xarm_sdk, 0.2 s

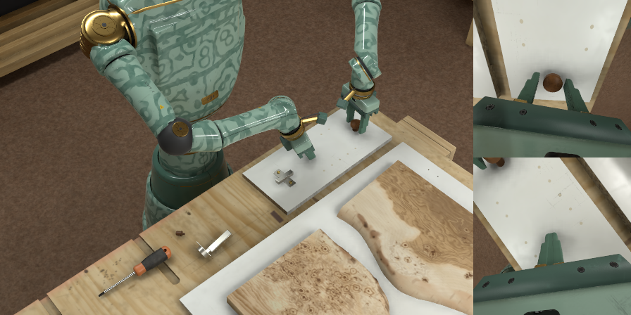R 434 124 930, 19 40 -90, 91 -41 1, 0. L 441 302 942, 1 1 -100, -99 15 -1, 46. Base. Camera 1263 -820 2274, -52 43 -74, 64 76 -1
right.set_servo_cartesian([434.3, 124.1, 930.1, 179.7, -26.4, 66.1])
right.set_gripper_position(0)
left.set_servo_cartesian([441.2, 302.1, 941.6, -179.4, 0.4, -98.8])
left.set_gripper_position(354)
base.move(0.0, 0.0, 0.0)

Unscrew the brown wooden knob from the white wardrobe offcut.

right.set_servo_cartesian([434.8, 123.8, 922.8, 179.8, -26.0, 65.9])
right.set_gripper_position(1)
left.set_servo_cartesian([441.5, 302.4, 940.0, -179.9, 0.5, -126.1])
base.move(0.1, -0.2, 0.0)
